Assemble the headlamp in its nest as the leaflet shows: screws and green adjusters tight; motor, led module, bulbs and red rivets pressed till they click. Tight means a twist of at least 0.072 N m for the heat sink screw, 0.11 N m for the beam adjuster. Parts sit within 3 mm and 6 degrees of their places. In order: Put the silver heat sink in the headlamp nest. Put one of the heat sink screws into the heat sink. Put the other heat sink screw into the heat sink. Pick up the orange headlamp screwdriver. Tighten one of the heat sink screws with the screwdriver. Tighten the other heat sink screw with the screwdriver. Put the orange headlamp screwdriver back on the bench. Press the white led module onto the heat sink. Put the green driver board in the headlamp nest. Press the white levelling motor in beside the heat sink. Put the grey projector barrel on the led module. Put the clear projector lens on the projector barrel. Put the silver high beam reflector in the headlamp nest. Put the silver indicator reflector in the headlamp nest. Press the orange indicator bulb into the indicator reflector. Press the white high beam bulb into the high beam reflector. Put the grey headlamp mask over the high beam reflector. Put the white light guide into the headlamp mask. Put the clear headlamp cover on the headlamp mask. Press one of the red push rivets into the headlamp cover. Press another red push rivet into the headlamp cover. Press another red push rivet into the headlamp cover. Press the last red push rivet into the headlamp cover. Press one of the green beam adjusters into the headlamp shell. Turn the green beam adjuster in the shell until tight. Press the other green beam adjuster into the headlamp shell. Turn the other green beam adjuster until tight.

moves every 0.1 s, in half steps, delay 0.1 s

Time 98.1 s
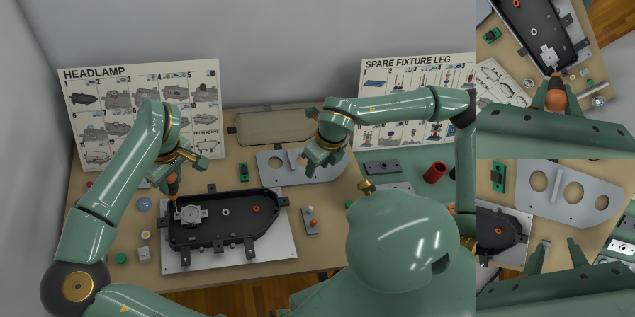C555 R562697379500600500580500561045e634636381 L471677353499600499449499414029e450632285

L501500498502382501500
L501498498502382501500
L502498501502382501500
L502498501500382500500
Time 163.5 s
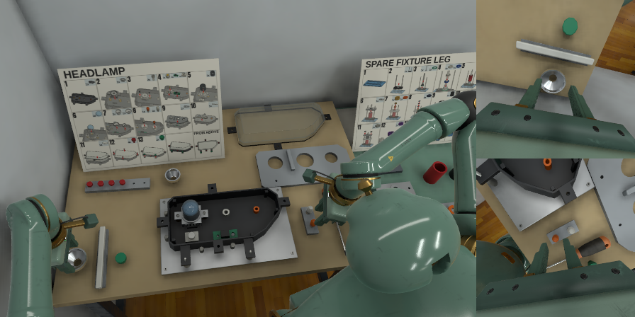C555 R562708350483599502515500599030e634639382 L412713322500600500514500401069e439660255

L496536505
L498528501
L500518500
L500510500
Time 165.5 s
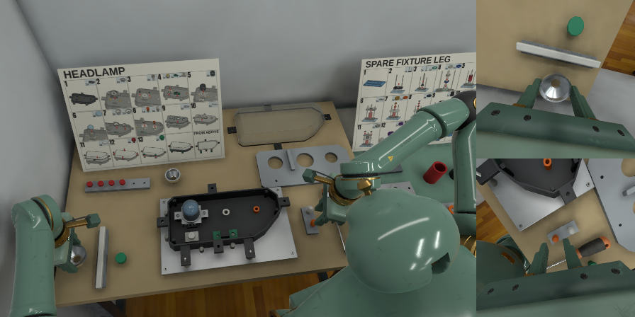C555 R562708350483599502515500599030e634639383 L413714324500600500514500401057e439660257

L577444527
L596454535
L607466540
L613474542
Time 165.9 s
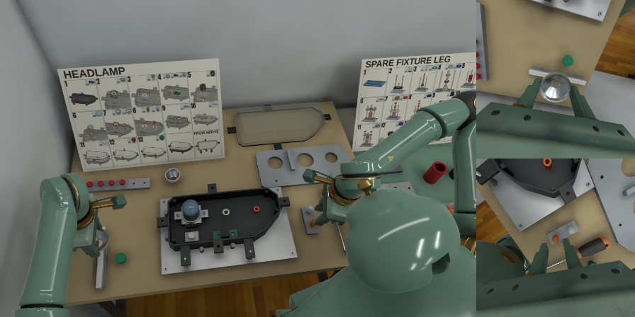C555 R562708350483599502515500599030e634639383 L433702332499600500514500401057e439656260

L613478540e505470539
L613478540e506472550
L613478540e509472555
L615480542
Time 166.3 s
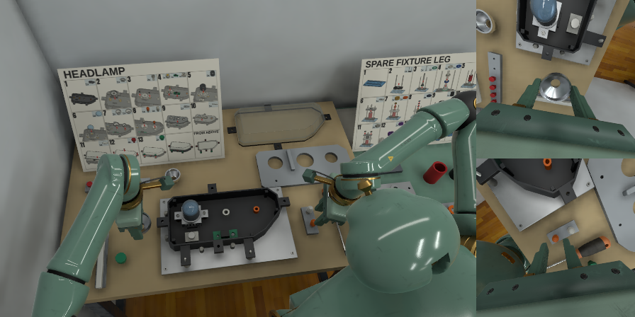C555 R562708350483599502515500599030e634639383 L455698339500600499514499401057e440651268

L617478543502500501500
L615480542
L615482542
L611494541
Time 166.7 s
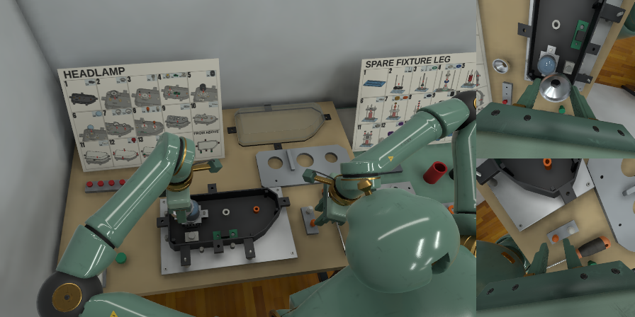C555 R562708350483599502515500599030e634639382 L479694349499600499514500401057e444645283

L607512540
L590534533
L564556523
L538562513
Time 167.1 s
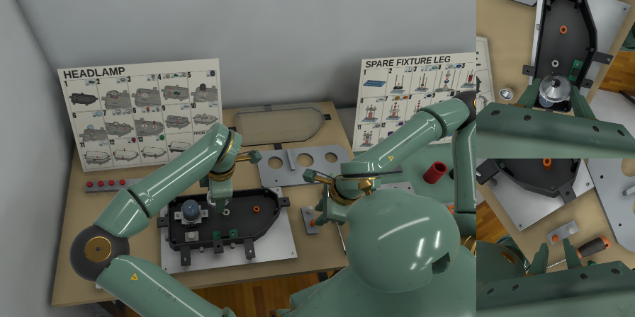C555 R563708350483599502515500599030e634639383 L500698356499600499514499401057e452643301

L519558508
L508546502
L502534501
L500518500
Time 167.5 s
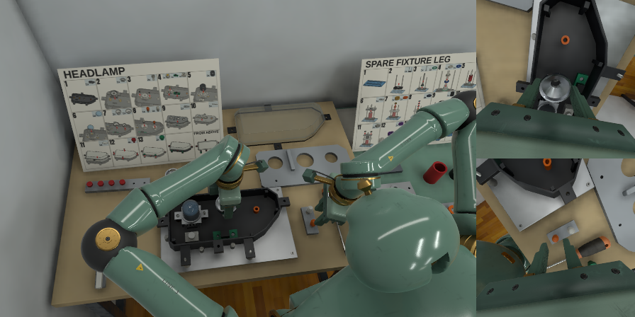C555 R562708350483599502515500599030e634639383 L504709357500600499514499401057e453650306

L501506498
hold
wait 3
L500500500
L500504500
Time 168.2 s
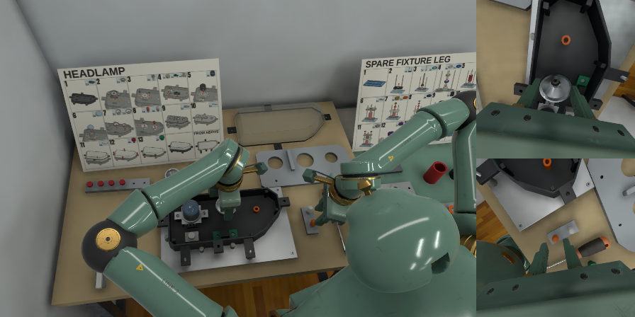C555 R562708350483599502515500599030e634639383 L504711357500600500514499401057e452651307

L500516500
L500524500
L501524498
L501520498
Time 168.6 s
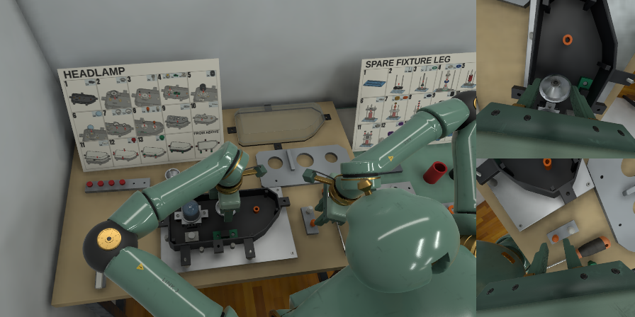C555 R562708350483599502515500599030e634639383 L504715358500600499514499401057e452653307

hold
L501502498
hold
hold
L500500500500500500515
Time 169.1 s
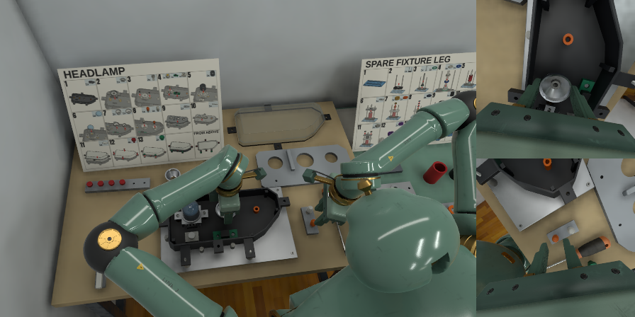C555 R562708350483599502515500599030e634639383 L504717357500600500514500401057e452654307

L500500500500500500508
hold
hold
L501496498
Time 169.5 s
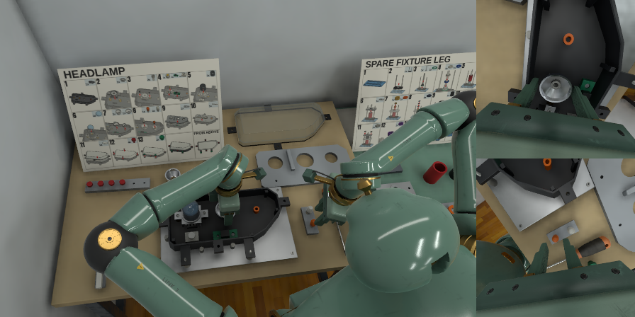C555 R562708350483599502515500599030e634639383 L504717358500600500514499401065e452654307

L501482498
L500466500
L492450506
L477440514
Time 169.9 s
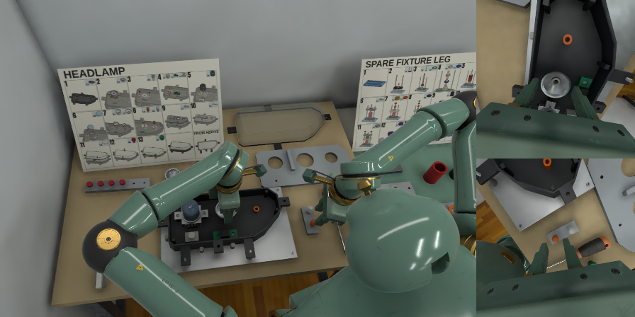C555 R562708350483599502515500599030e634639383 L503712358500600500514500401065e452653307

L453444532
L429454548
L414470558
L408484562
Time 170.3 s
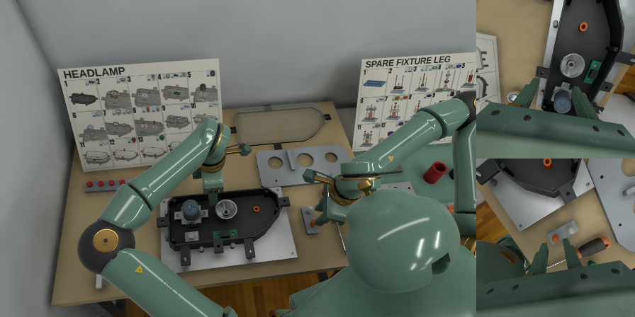C555 R562708350483599502515500599030e634639383 L491701366501600500514500401065e453647305

L408496562
L414502558
L427514549
L440526541
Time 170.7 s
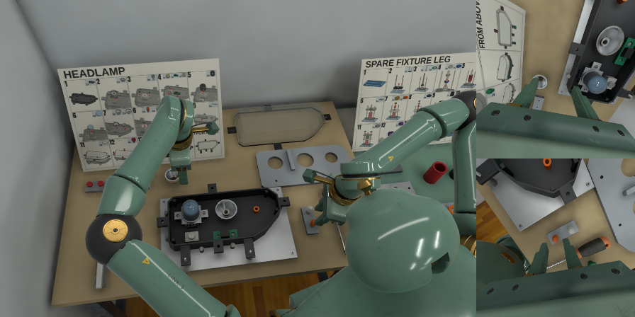C555 R562708350483599502515500599030e634639383 L472701380501600499514499401065e455646308

L460536528
L476540516
L490534505
L498522499
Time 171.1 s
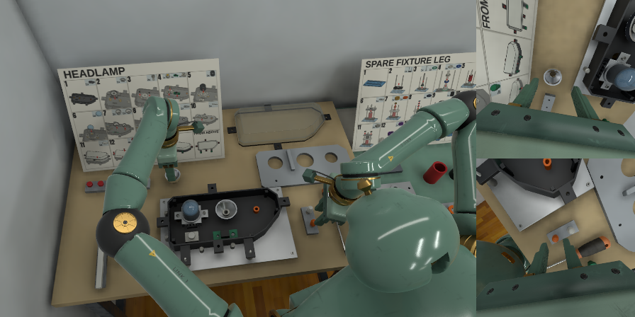C555 R562708350483599502515500599030e634639383 L465709385500600500514500401065e457651313

L501510498
hold
hold
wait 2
L501512502502500501493
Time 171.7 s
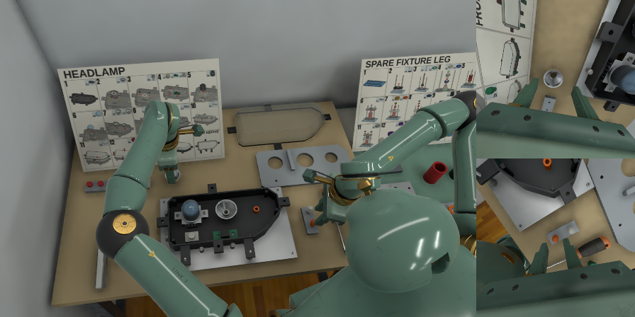C555 R562708350483599502515500599030e634639383 L465711385500600500514500401065e457652313

L500526506
L500536506
L500538506
L501532502
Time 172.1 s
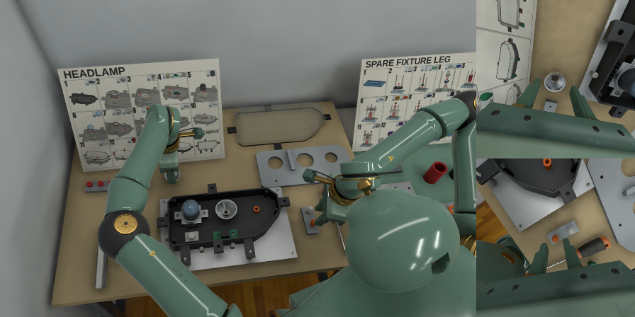C555 R562708350483599502515500599030e634639383 L465716386500600501514501401058e457655314

L500520500
L500510500
hold
hold
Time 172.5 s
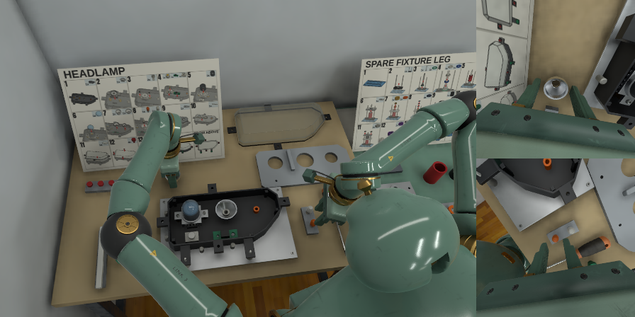C555 R562708350483599502515500599030e634639383 L464721387500600501514501401058e457658314

hold
L501498498500500500460
L501498498500500500460
L501498498500500500460
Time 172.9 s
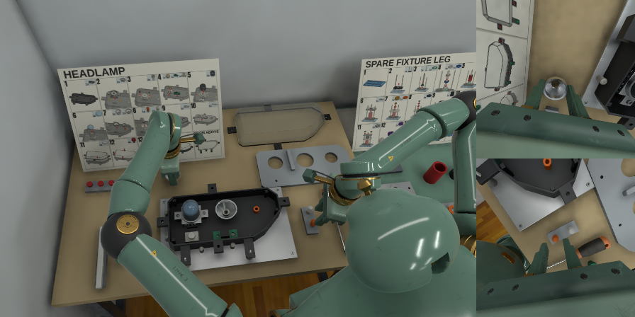C555 R562708350483599502515500599030e634639383 L465721387500600501514501401042e457658314

L501498498500500500490
L502490499500500500490
L504474499500500500490
L514458494
L529446486
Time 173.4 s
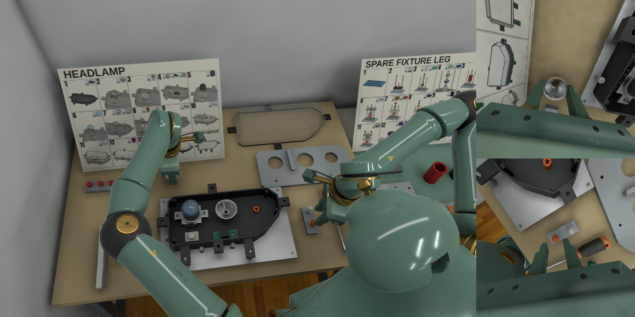C555 R562708350483599502515500599030e634639383 L465719387500600501514501401042e457657314

L551444477
L574452468
L594464459
L605474454
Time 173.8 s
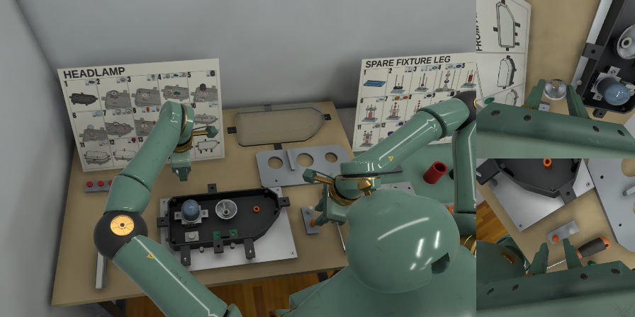C555 R562708350483599502515500599030e634639383 L476708382500600501514501401042e456650311

L610482453
L610486452
L610488453
L605492454500500500500
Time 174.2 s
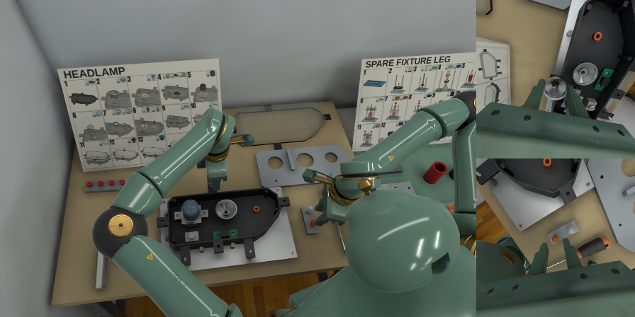C555 R562708350483599502515500599030e634639383 L499703372499600501514501401042e458647312

L598500458
L584512464
L564524473
L541534483
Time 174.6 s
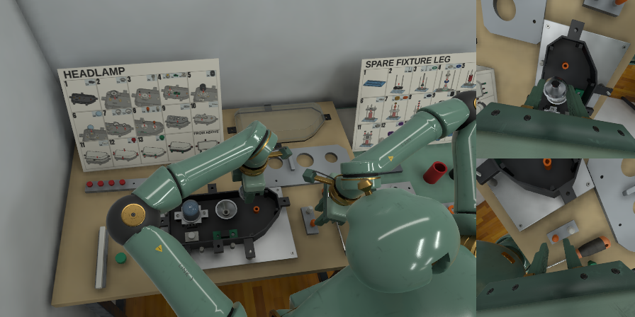C555 R562708350483599502515500599030e634639383 L519703363499600501514501401042e463646317

L521534492
L507526496
L503516497
hold
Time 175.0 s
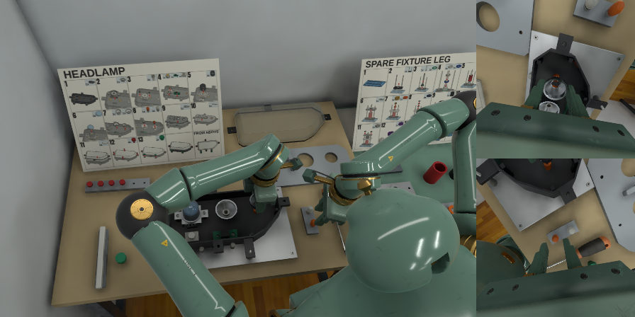C555 R562708350483599502515500599030e634639383 L525710360500600500514500401042e464650320

hold
L500500500
hold
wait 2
R498512499 L501502498
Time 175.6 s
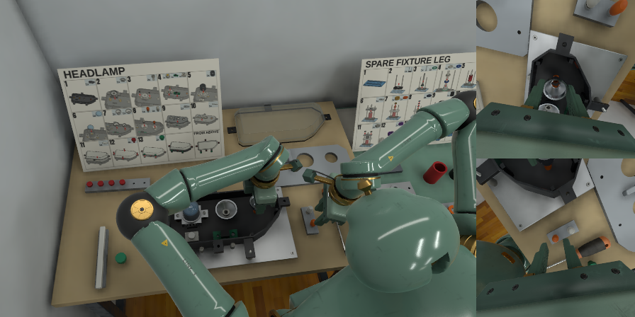C555 R562708350483599502515500599030e634639383 L525711360500600500514500401042e464651321

R494526498 L500506500
R494534498 L500516500
R496536499 L501524498
R499528498 L501524498
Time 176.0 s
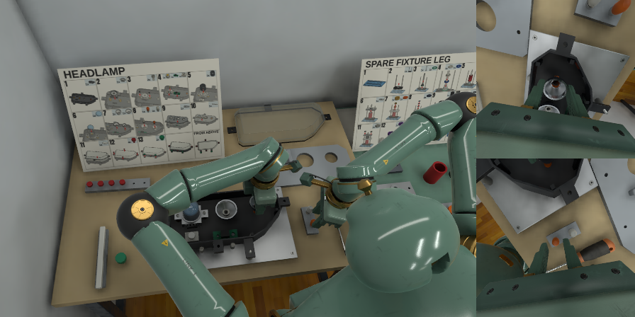C555 R562713350483599502515500599030e632642384 L525713361500600500514500401042e464652321

R501518498 L502520501
R500510500 L502510501
hold
hold
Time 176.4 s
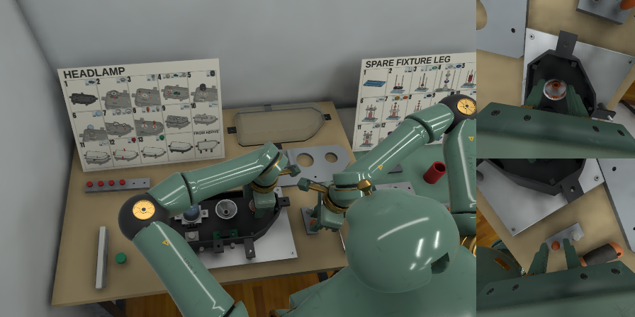C555 R561718350483599502515500599030e630644385 L525717360500600500514500401042e464654321

hold
R502498499500500500470 L501500498500500500514
L501500498500500500509
R500498500
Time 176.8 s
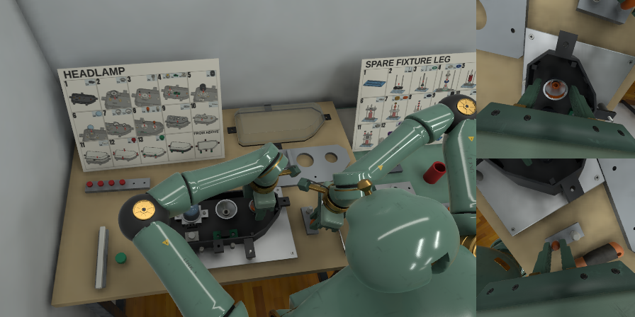C555 R562718350483599502515500599015e631644385 L525717360499600500514500401056e464654321

L500498500
R500492500 L500490500
R501480498 L500474500
R494468500500504500500 L491460510
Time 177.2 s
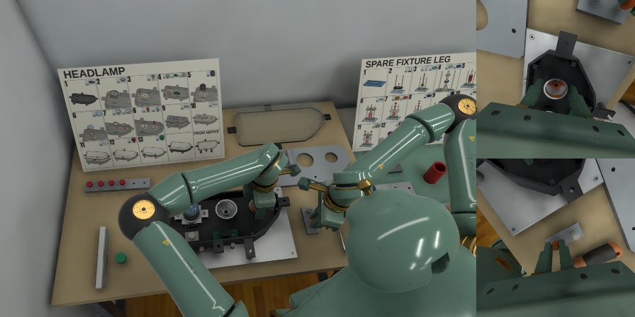C555 R561717350483599502515500599014e631644384 L525716360500600500514500401051e464654321

R482458503500510500500 L474452524
R462454509500516500500 L454452541
R441456516500524500500 L435452558
R425462519500530500500 L424458567
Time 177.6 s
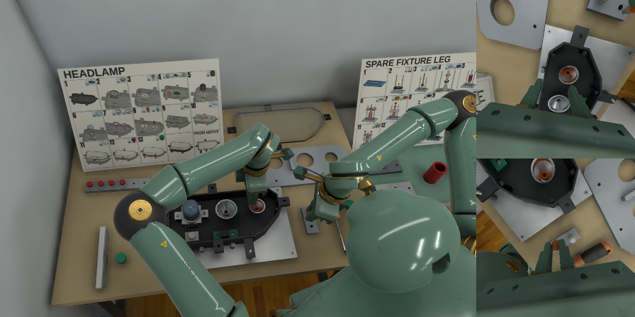C555 R555708352483599504524500597014e628639383 L518706367500600500514500401051e464648319

R414466522500534500500 L418460574
R412472522501534502500 L417464575500500500500
R418480522501532502500 L419466574
R430490519501526502500 L428470568
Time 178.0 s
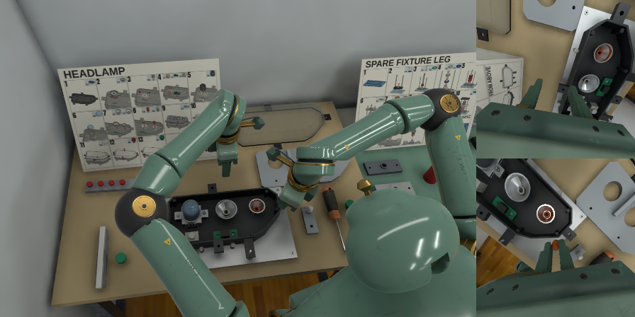C555 R537701357486599508547500588014e613636380 L500698384500600500514499401051e466644319

R437500517501522502500 L434478562
R452512513501516502500 L445488550
R471522508 L456498541
R486524504500502500500 L470508531
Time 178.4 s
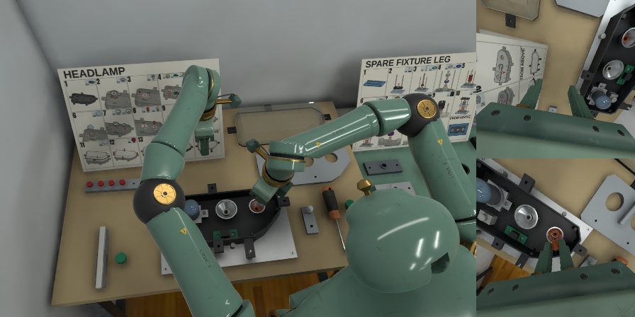C555 R525702361486599510560500580014e601636376 L486694397500600500514500401051e473643325

R496520501500502500500 L482514518
R501512498 L491514508
hold
R502500499
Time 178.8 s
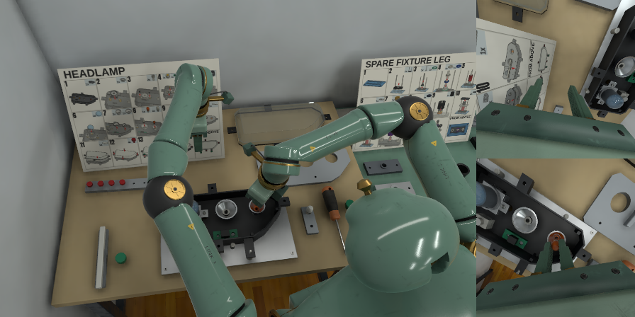C555 R524706361487599510560500580014e599639377 L482697400500600500514500401051e476646328

hold
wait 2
R501506498
R501514498
R501520498
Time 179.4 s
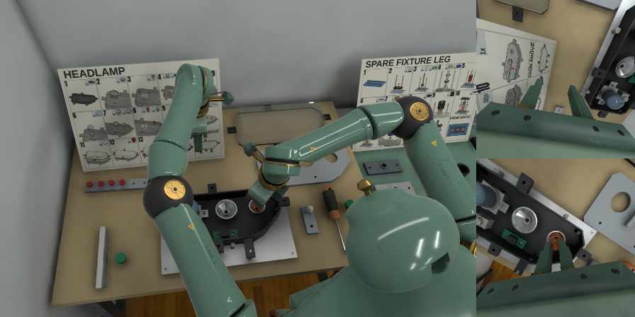C555 R524707361487599510560500580014e599639377 L483697400499600500514500401051e476646328

R501522498
R501526498
R502526499
R500522500
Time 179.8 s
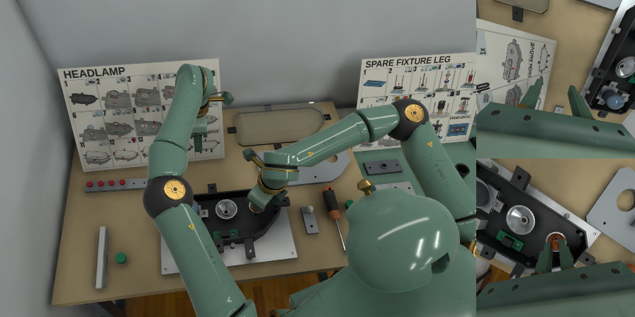C555 R524712361487599510560500580014e598642378 L483697400499600500514500401051e476646328

R502516499
R502506499
hold
R502500499
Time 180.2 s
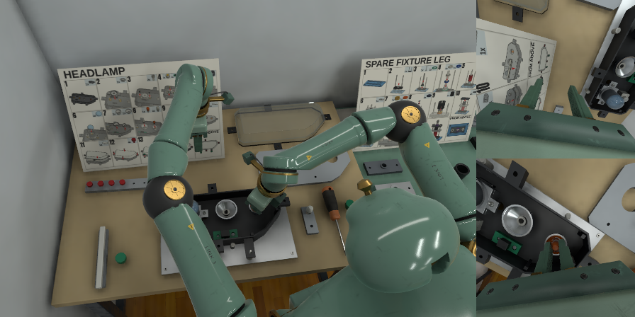C555 R524715361486598510560500580014e598644378 L483697400499600500514500401051e476646328

R502498499
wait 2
R502496499500500500514 L501498498500500500477
R502496499500500500510
R504500499
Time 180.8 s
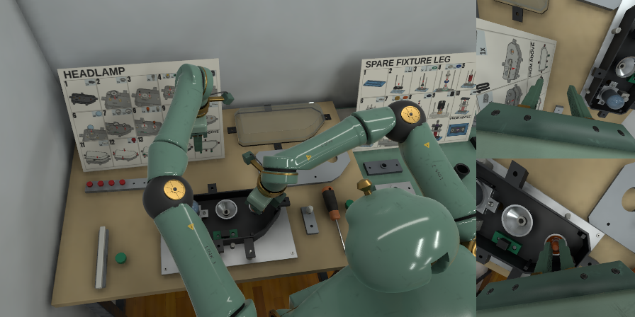C555 R524714361486598510560500580028e598644378 L482697400499600500514500401033e476646328

hold
R501490498
R501472498
R508456509500506500500
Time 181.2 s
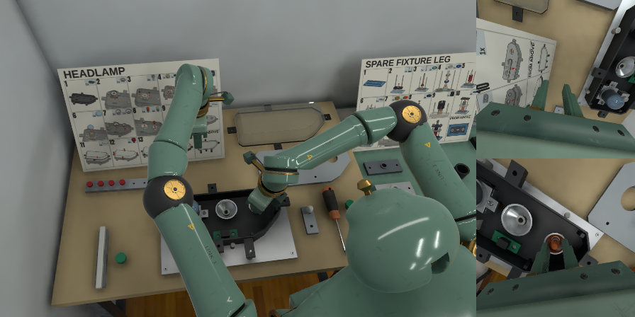C555 R524714361486599510560500580024e598643378 L482697400499600500514500401028e476646328

R517444526499516498500
R531438549497536497500
R545436572495558496500
R556440584493572496500
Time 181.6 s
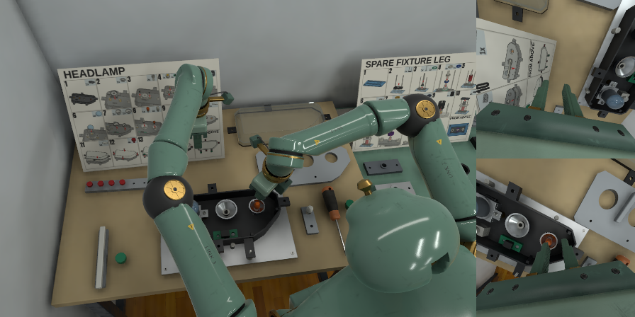C555 R528703367489599511571500571024e603637377 L482697400499600500514500401028e476646328

R561442591493580496500
R562444594493582496500 L510498495
R561446591490580497500 L522498488
R561446591492580500500 L540500478
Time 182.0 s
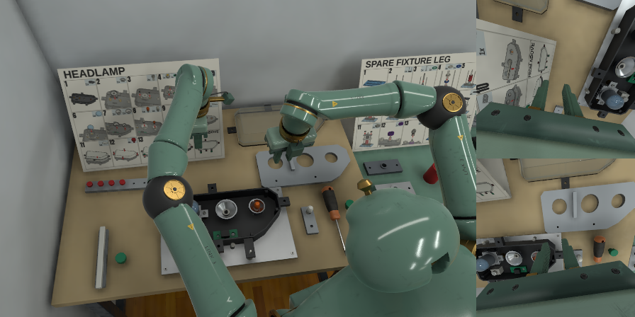C555 R540690386497600509598501520024e614632378 L483697400499600500514500401028e476645328

R559448590492580500500 L557502471
R554454585494572500500 L573502463
R548462577496562501500 L588500455
R541472564496548501500 L601500449
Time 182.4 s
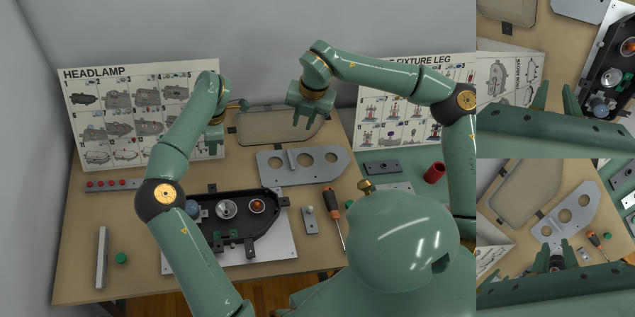C555 R553679406501600502593500463024e620629377 L495697394499600500514501401028e473644325

R534484554498530501500 L606502446500502500500
R525498541500516500500 L610504445
R516510524 L610504445
R505510510502502501500 L608502445
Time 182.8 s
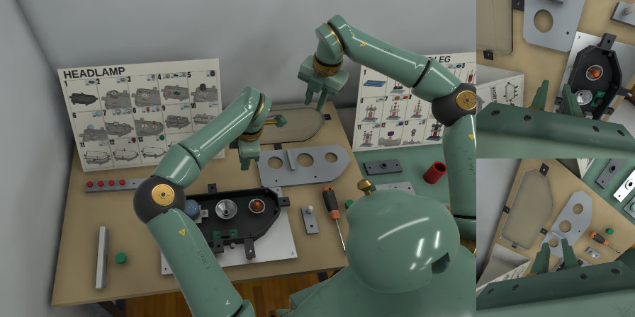C555 R561676418500600499580500440024e620630378 L518698383499600501513501401028e473642325

R501504502 L610502445499502498500
L608504447
L605506448500502500500
L596508451
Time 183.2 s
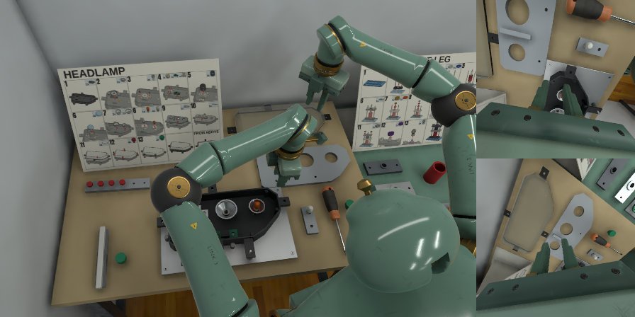C555 R561677419500600500580500440024e621630378 L541699371500600500512500401028e481642330

L585512459e548516527
L564520467
L545528476
L527530485
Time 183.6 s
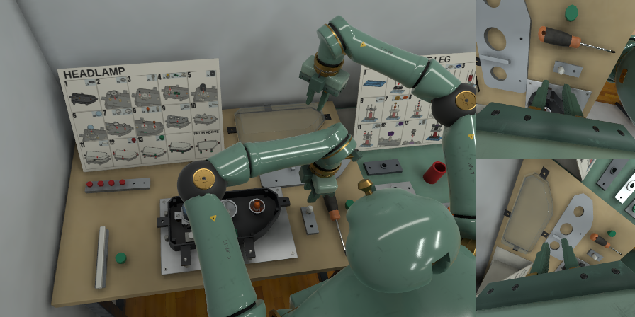C555 R562677419500600500580500440024e621630378 L559702361499600500512500401028e492644335

L512526493
L502516499
hold
hold
